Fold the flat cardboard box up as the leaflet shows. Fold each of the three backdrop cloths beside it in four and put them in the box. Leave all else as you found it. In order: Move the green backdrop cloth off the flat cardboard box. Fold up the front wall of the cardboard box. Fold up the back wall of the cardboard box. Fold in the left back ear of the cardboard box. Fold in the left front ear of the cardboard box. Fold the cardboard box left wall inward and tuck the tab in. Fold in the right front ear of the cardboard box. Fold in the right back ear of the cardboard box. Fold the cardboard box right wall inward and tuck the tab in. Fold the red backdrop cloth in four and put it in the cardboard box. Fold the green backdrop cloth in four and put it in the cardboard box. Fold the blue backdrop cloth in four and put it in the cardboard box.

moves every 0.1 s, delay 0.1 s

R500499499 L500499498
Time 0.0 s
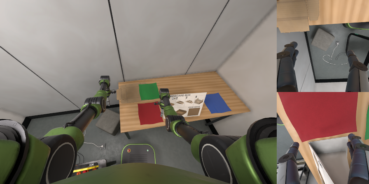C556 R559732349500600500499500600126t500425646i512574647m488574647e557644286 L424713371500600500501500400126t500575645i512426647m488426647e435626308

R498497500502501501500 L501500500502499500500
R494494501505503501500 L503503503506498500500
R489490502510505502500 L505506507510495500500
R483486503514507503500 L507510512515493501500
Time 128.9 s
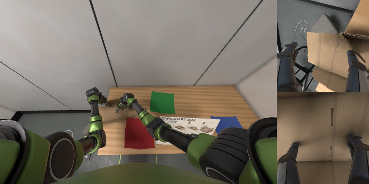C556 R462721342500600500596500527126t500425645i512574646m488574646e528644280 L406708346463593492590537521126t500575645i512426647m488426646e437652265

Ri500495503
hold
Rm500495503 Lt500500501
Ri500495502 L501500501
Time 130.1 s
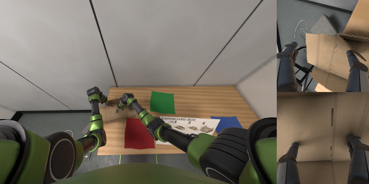C556 R462721342500600500596500527126t500425646i512574646m488574647e528644280 L408708349463593492590537521126t500574645i512426647m488426646e437652267

L502500504
L502500503t500502500
hold
hold
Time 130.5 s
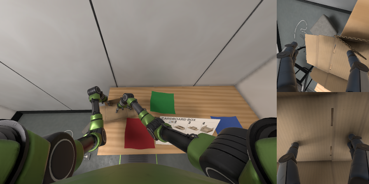C556 R462721342500600500596500527126t500425646i512574646m488574646e528644280 L408708350463593492590537521126t500576645i512426647m488426646e437652268

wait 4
Lt500499500
Ri500495502
Rm500495503
Ri500496503
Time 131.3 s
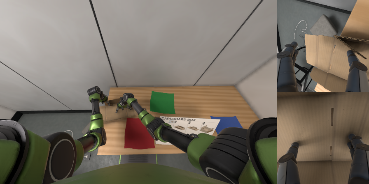C556 R462721342500600500596500527126t500425646i512574646m488574646e528644280 L408708350464593492590537521126t500575645i512426647m488426646e437652268

hold
hold
Rt500504501i500495502m500495502
hold
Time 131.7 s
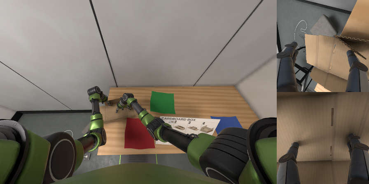C556 R462721342501600501596499527126t500425645i512574647m488574647e528644280 L408708350464593492590537521126t500575645i512426647m488426646e437652268

Ri500495501
Rm500495501 Lt500501500
hold
hold
Rt500504502
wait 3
Rt500504502
hold
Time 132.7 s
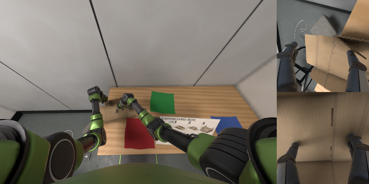C556 R462721342500600501596499527126t500425645i512574647m488574646e528644280 L408708350464593492590537521126t500575646i512426647m488426646e437652268

Rm500495502
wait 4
Lt500500499
hold
Rm500495503
hold
hold
